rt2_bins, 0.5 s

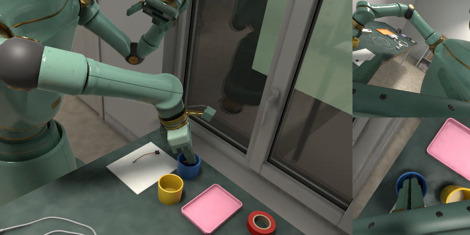R 678 -239 57, 37 10 -92, 23 -97 -1, 3. L 446 117 268, -27 -96 -7, -93 25 26, 110. Camera 730 -876 627, -13 81 -58, 97 21 8

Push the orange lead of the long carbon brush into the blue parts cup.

0 128 128 115 128 128 128 244 128 128 128 128 128 128 0
